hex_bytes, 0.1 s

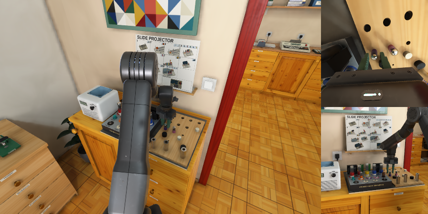R 32 627 695, 0 100 0, 79 0 -61, 33. Base. Camera 689, 0 58 81, 100 0 0

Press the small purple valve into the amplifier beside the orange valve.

7FA804842800800800B43800800800
